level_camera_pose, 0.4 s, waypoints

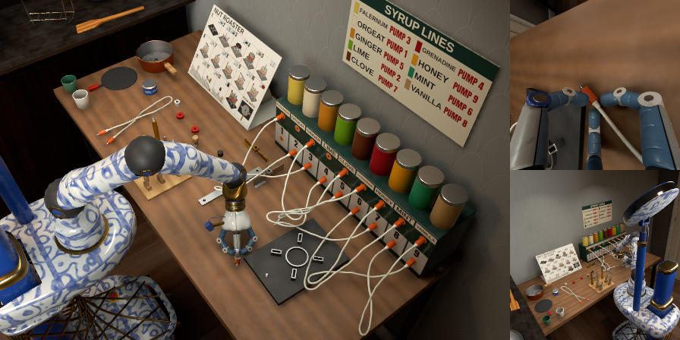R -56 1317 791, 3 82 -58, -5 58 82, 20, tips 0 -19 132, 15 8 132, -16 8 132. Base. Camera 1324, 0 76 65, 100 0 0
R486829448503582442495558582020t500500500i500500500m500500500 B500500500

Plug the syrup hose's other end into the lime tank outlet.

R486830448503582442495558582012t500501500i494497500m505499500
